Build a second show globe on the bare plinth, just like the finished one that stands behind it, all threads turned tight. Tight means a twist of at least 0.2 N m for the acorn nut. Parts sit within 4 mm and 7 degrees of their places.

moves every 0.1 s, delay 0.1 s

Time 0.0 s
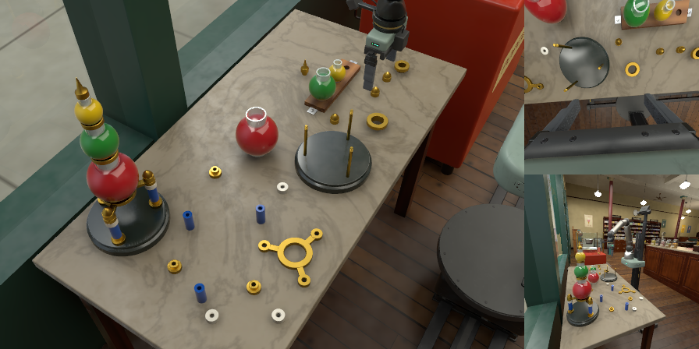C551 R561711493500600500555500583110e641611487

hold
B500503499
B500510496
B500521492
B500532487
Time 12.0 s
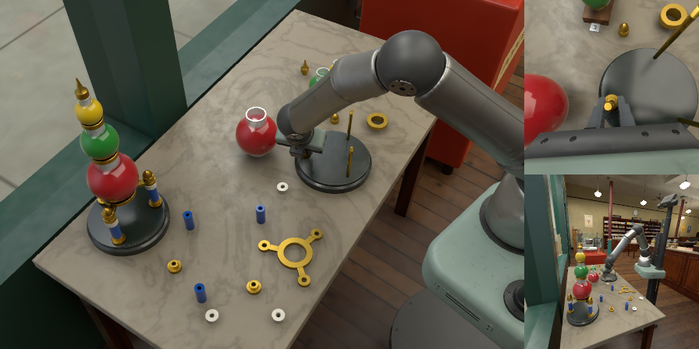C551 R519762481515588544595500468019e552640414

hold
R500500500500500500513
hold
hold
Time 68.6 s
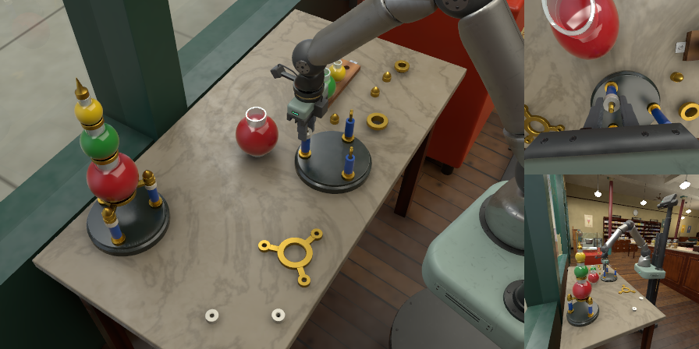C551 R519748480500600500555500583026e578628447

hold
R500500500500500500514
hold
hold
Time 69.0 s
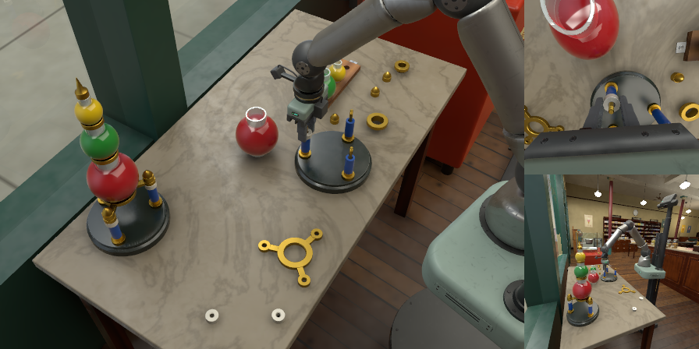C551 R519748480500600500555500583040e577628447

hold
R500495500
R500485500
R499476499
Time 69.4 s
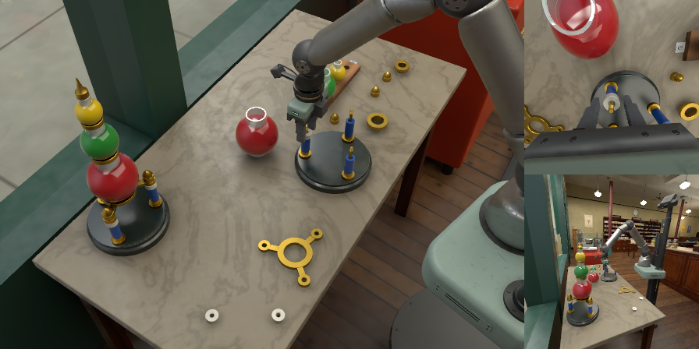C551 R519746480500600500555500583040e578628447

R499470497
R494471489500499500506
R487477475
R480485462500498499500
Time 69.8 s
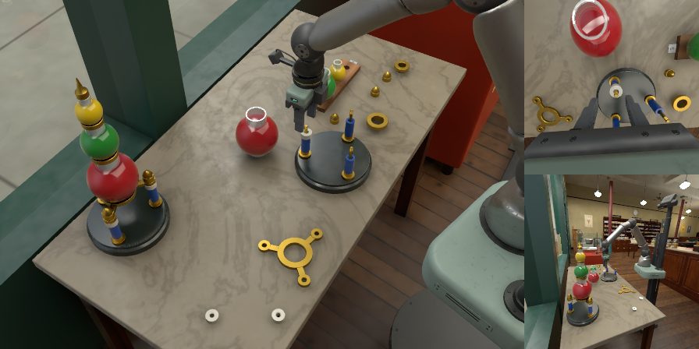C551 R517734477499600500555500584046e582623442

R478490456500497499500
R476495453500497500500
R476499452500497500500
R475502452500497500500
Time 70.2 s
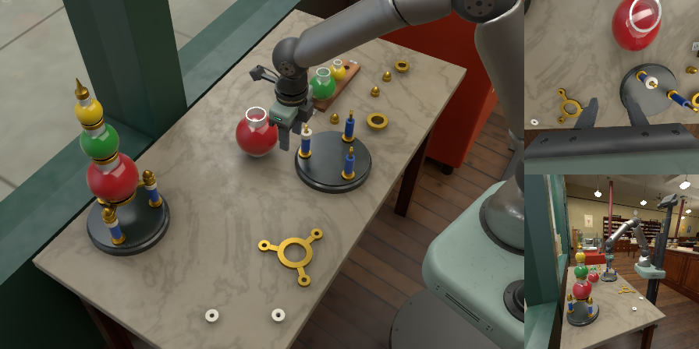C551 R507730457500600500551500586046e580621434

R475503453499497500500
R476504453499497500500
R476506453500496500500
R476508453500496500500
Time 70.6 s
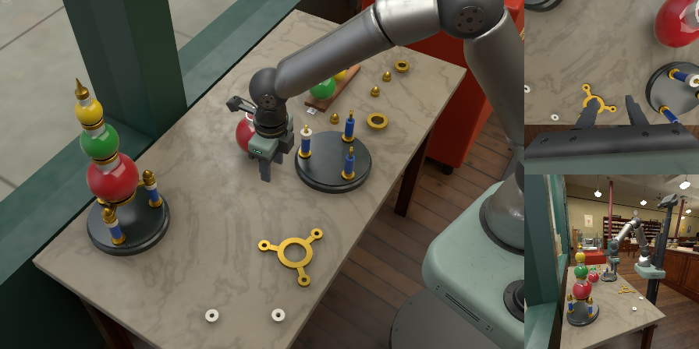C551 R497732436500600500547500588046e573624427

R476508453500497501500
R476510453500496501500
R476511453500496500500e478516487
R476513454500497500500e477518486
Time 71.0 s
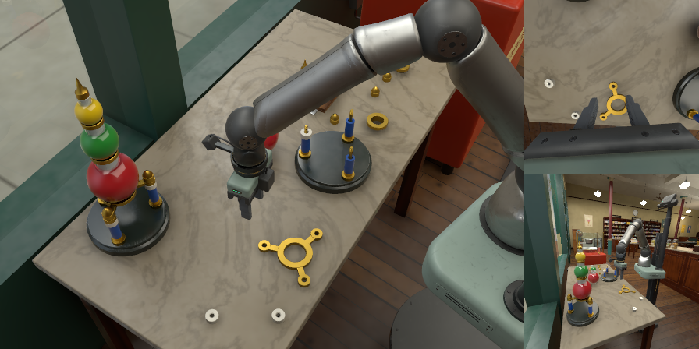C551 R486736415500600500542500591046e564629420

R477514455500497500500e477520482
R477517455500496500500e477523479
R477519456499496501500
R478522457499497501500
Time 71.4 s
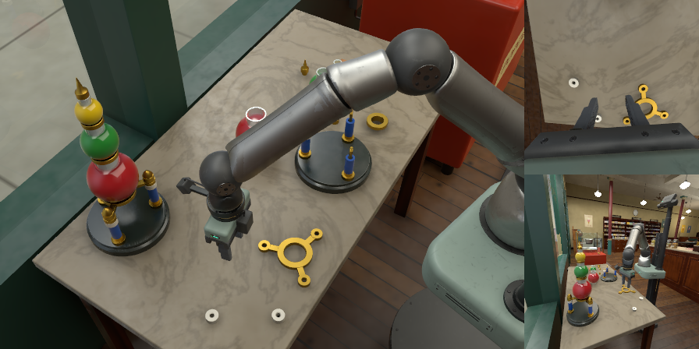C551 R476743395501600500537499593046e554638412

R479525458500498500500
R481529463500498500500
R485532470500498501500
R489531480500498501500
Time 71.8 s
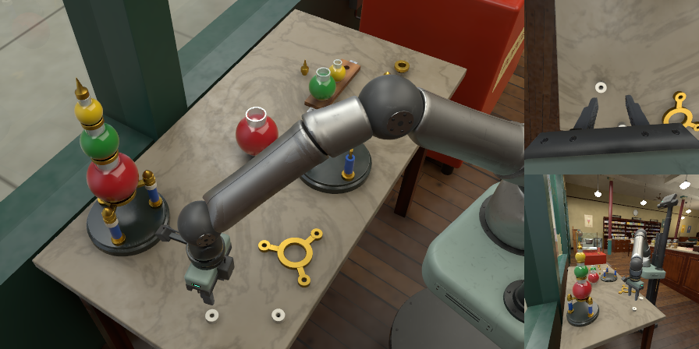C551 R467754378501600500534500594046e544652403

R494526490
R498517498
R500510500
R500505499
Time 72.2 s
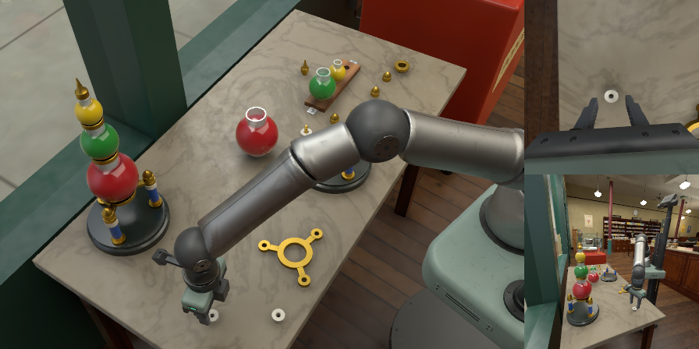C551 R465764374500600500532500595046e539661398

hold
hold
hold
R501509500
R501517500
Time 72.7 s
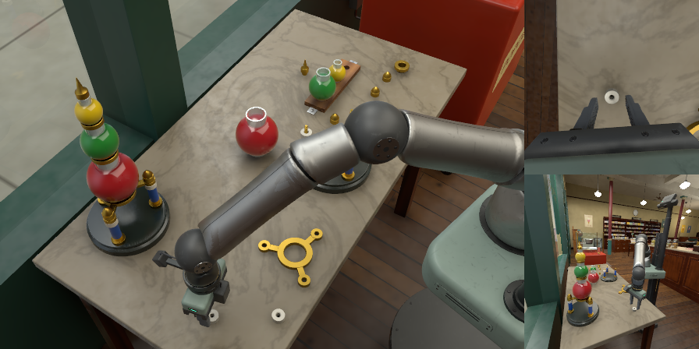C551 R465765373500600500532500595046e539661398

R501518500
R500512500
R500507500
hold
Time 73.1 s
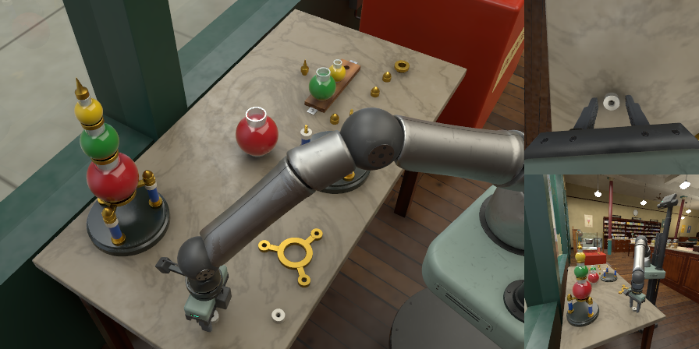C551 R465772373500600500532500595046e538665398

hold
R500499500500499500460
R500500500500499500460
R500500500500500500466
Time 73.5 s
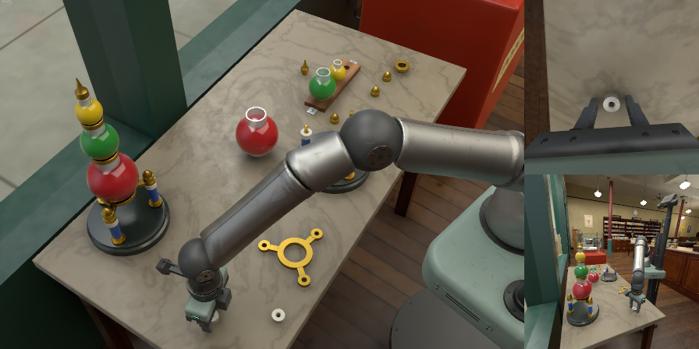C551 R465772373500600500532500595034e538665398

hold
hold
hold
R500490501
R502479503
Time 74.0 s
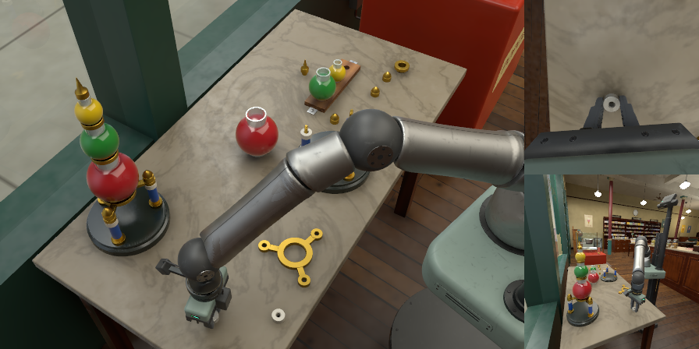C551 R465772373500600500532500595027e538665398

R508468510
R513462519
R519463529
R524468535
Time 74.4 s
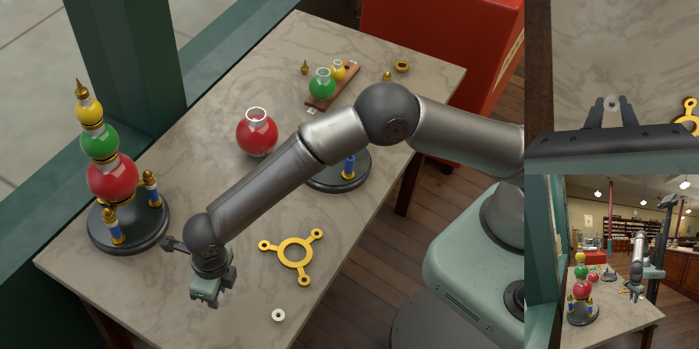C551 R469757379499600500532500595027e542654401

R527472538
R528475540
R528479541
R529482542
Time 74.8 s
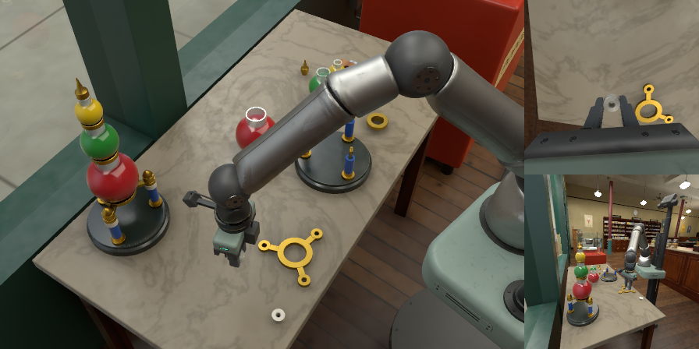C551 R481746397499600500532500595027e554638411

R530483542
R529484543
R529486543
R530487542
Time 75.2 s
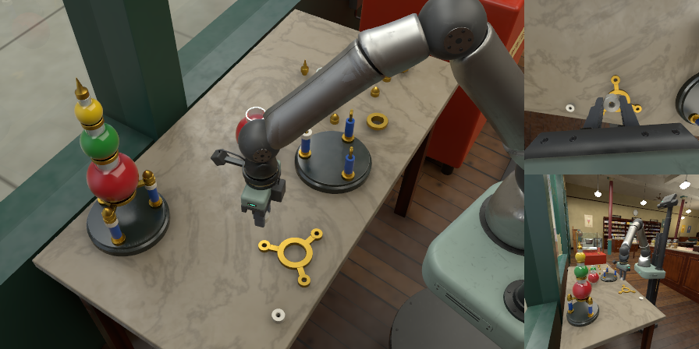C551 R494738415499600500532500595027e566627420

R530488543
R530489544
R530490544
R531491543
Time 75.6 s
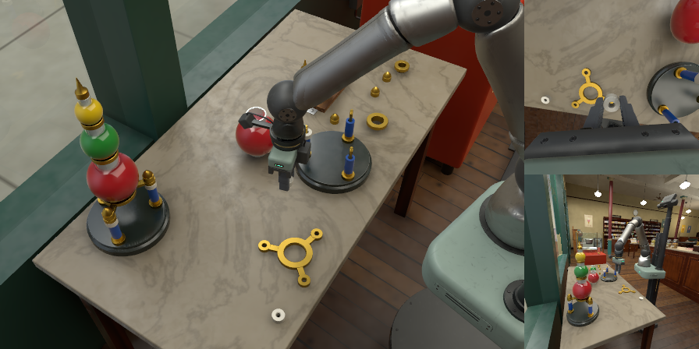C551 R507733435500600500532500595027e578620426

R531492543
R530493544
R530494544
R531496544
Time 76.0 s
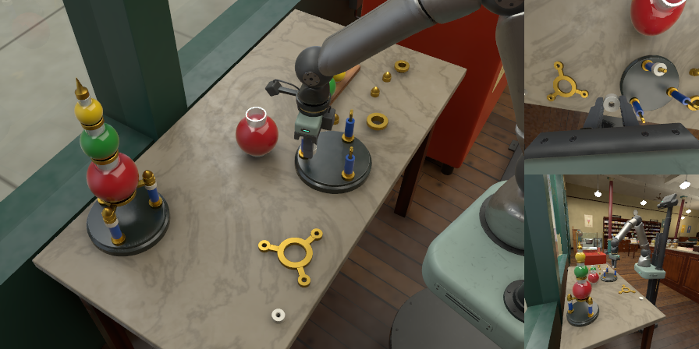C551 R521730454500600500532500595027e588616431

R531497544
R530498545
R530500545
R531502544
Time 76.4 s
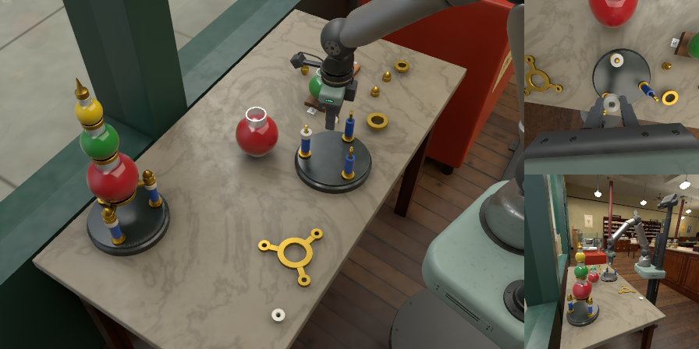C551 R534729474500600500532500595027e595615435

R528506540
R524510535
R517514525
R510515514
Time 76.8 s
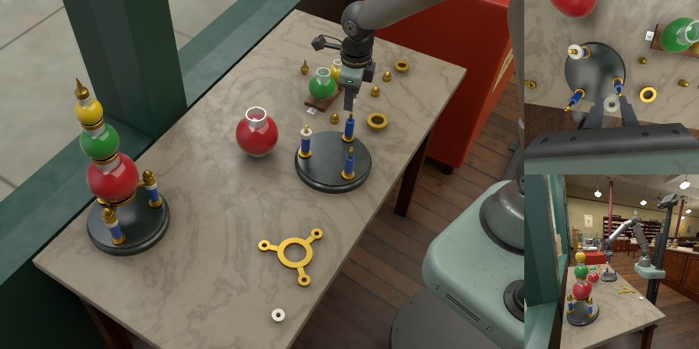C551 R546732491500600500532500595027e598616442

R504512505
R501507501
R500503500
hold
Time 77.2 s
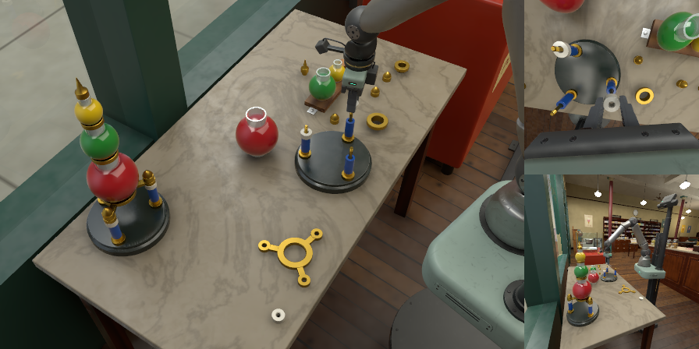C551 R548736493500600500532500595027e597618446

hold
hold
R500504500
R500508500
R500510500
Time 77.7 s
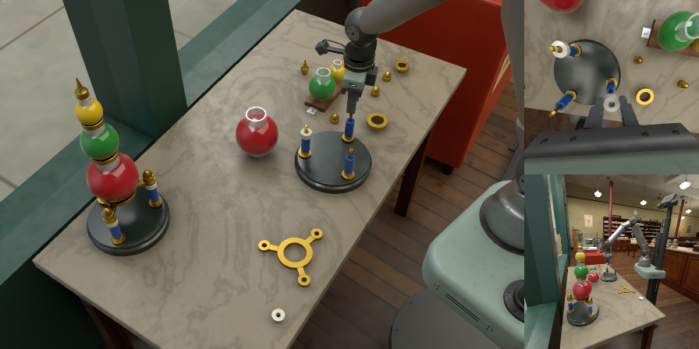C551 R548738493500600500532500595027e597618446

R500511500
R500515500
R500519500
R500516500
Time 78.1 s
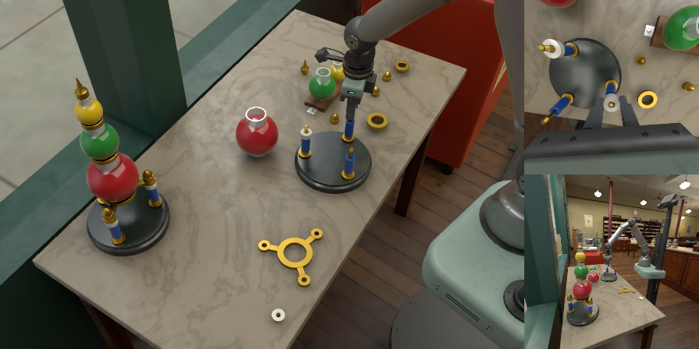C551 R548744493500600500532500595027e595620449

R500510500
R500505500
hold
hold
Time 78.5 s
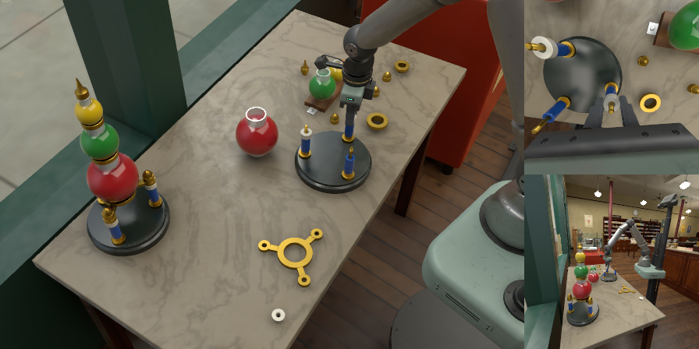C551 R548748493500600500532500595027e593622451

R500500500500500500513
hold
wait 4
R500498500
R500490500
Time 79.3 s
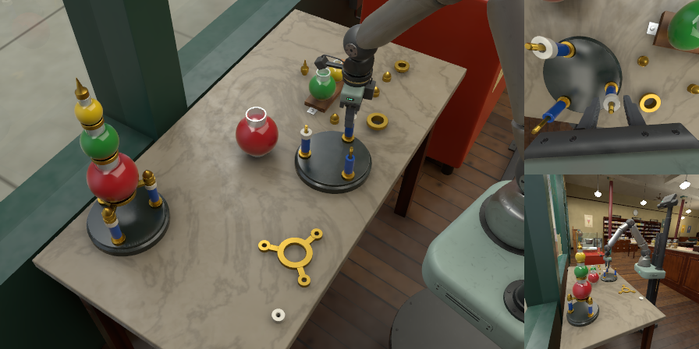C551 R548748493500600500532500595040e593622451

R500480499
R500473498
R498471495500500500506
R492475483
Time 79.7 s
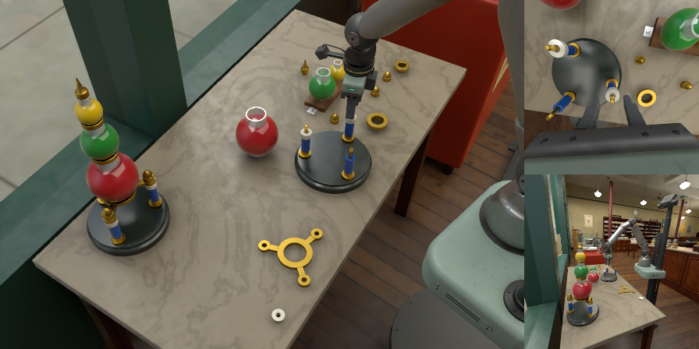C551 R548738492500600500532500595040e596619447

R487480469
R483487458
R481493453
R480497452
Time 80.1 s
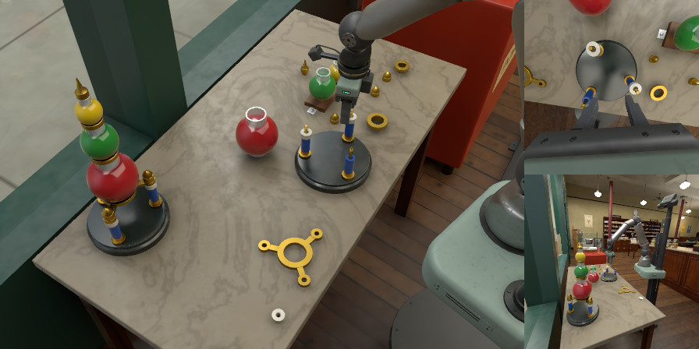C551 R542731477500600500532500595046e598614438

R480499451
R480500451
R480502451
R480504451
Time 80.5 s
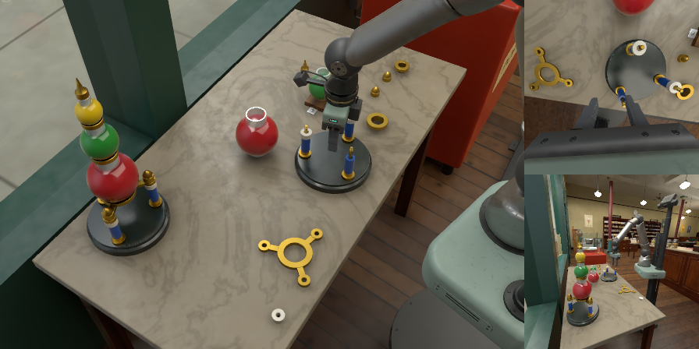C551 R533730456500600500532500595046e596613430

R481506451
R481507452
R480507452
R480508452
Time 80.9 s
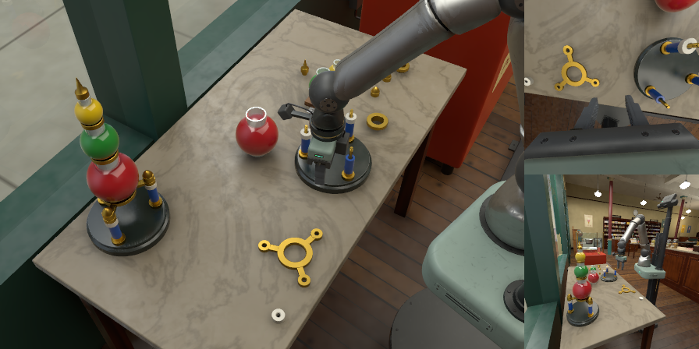C551 R524733434500600500532500595046e591613425

R481509452
R480511452
R480512453
R481513454
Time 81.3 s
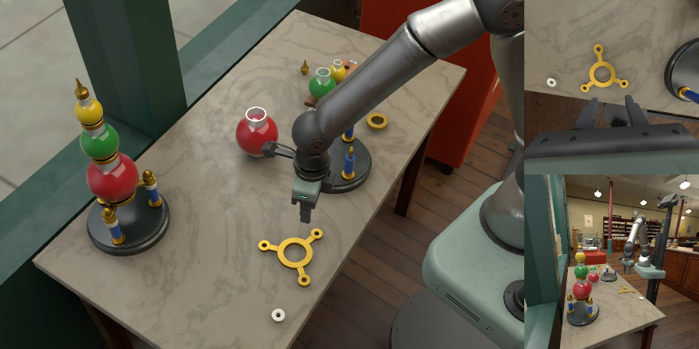C551 R515737413500600500532500595046e583616419

R482515453
R481517454
R481519455
R482523456
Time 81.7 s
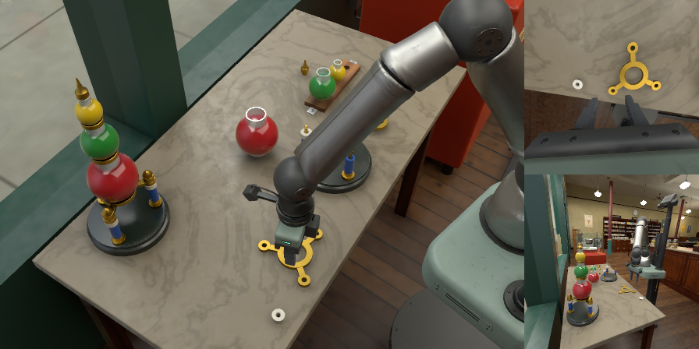C551 R507744392500600500532500595046e571622412

R484526459e472523483
R486530466
R489531475
R494527485
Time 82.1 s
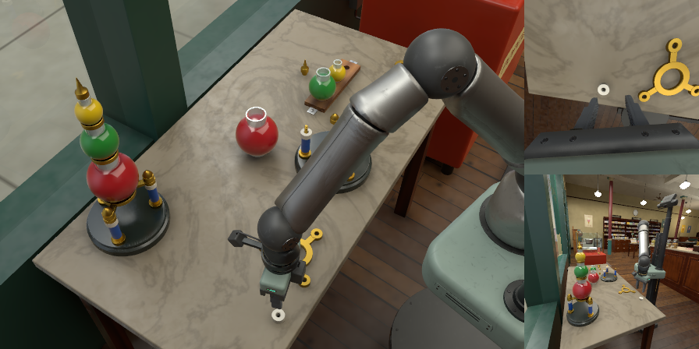C551 R500757376500600500532500595046e559632404

R498521494
R499513498
R499507499
R500503500
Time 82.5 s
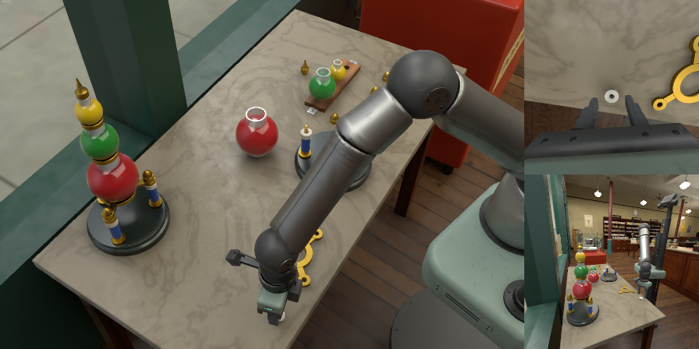C551 R499765373500600500532500595046e554639400

hold
hold
hold
R500508500
R501516500
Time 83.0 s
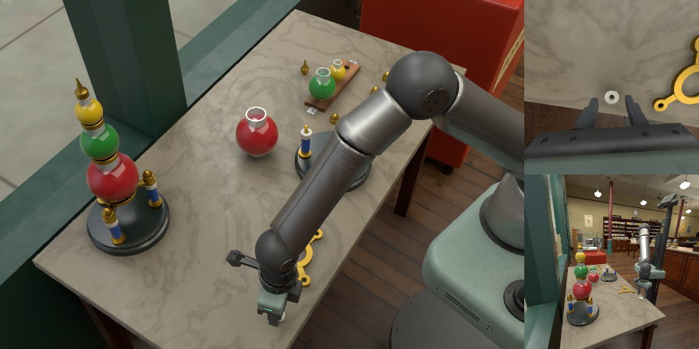C551 R499765373500600500532500595046e553639400

R500517501
R500513501
R500507500
hold
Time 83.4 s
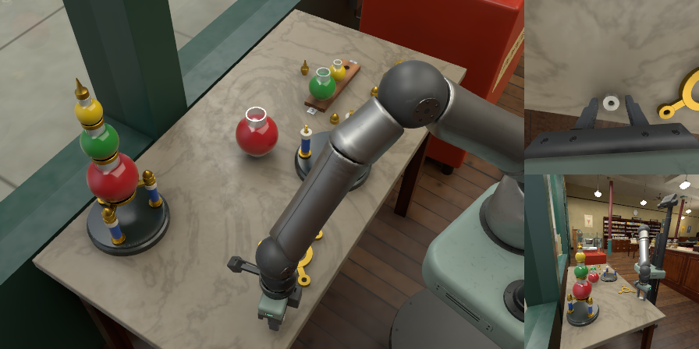C551 R499772373500600500532500595046e550643399

hold
R500500500500500500460
R500500500500500500460
R500500500500500500460
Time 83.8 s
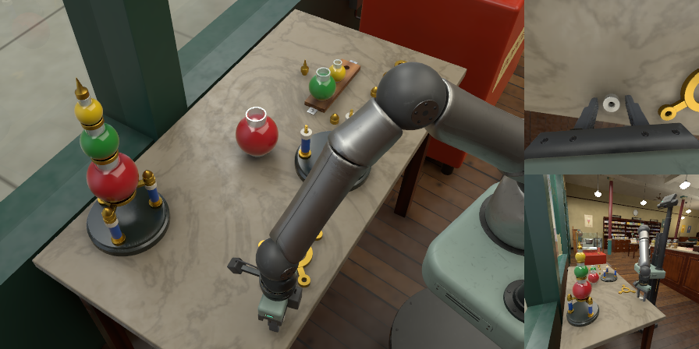C551 R499772373500600500532500595040e550643399

hold
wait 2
R500491500
R501480502
R504469508
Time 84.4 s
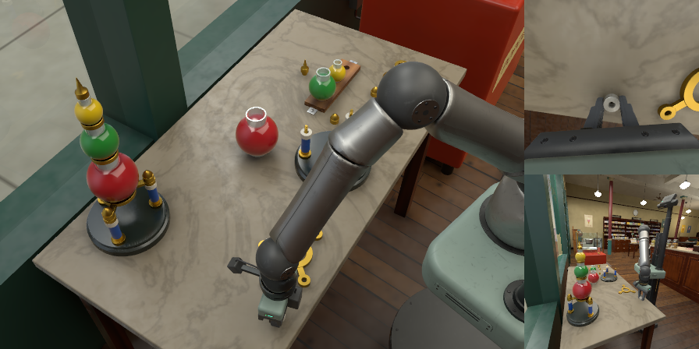C551 R499771373500600500532500595026e551642399

R508462516
R513460524
R516464531
R518469536
